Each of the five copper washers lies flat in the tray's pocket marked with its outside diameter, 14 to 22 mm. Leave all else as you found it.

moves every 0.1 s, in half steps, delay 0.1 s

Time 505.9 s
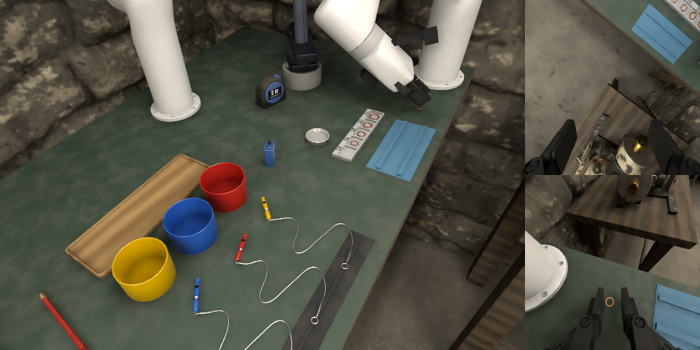C544 R581610419573566481475500403023e484500467 L607564353486599492495507600089e591478458

hold
hold
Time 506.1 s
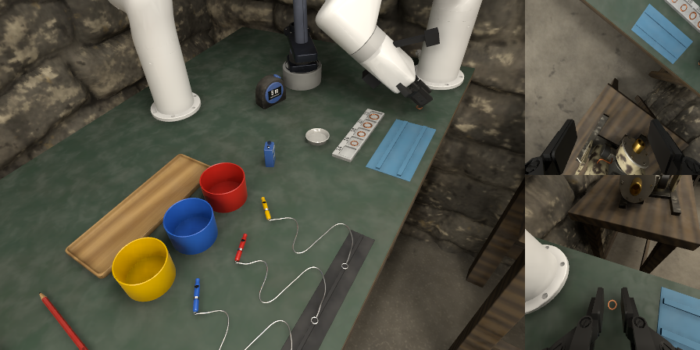C544 R582611420573565482476500403023e484501467 L607564353486599492495507600089e591478458

hold
R500506500
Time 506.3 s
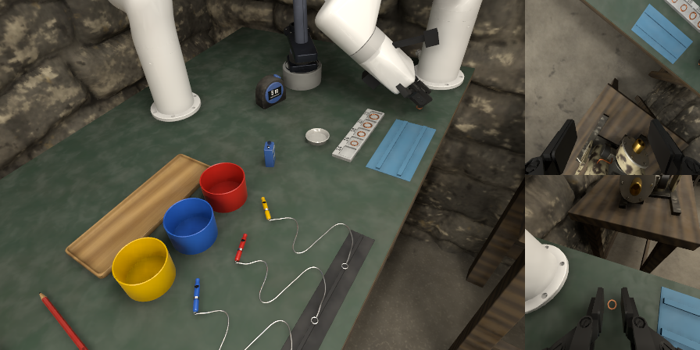C544 R581611420573565482476500403023e484501467 L607564353486599492495507600089e591478458

R500514500e508506497
R500516500e508506497
